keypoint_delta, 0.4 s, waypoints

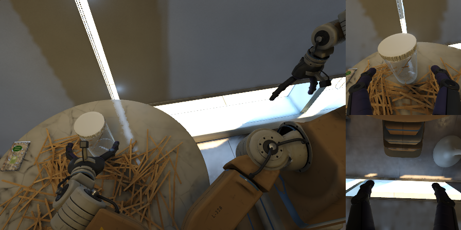R 418 562 510, 0 100 0, -98 0 -19, 126, tips 0 -74 146, 0 74 147. L -263 593 327, -18 50 85, 98 15 12, 124, tips 0 71 146, 0 -70 146. Camera 728, -1 80 60, 100 1 0

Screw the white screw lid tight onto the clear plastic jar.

R500500500 L507571505472426540486470497t500500500i500501500
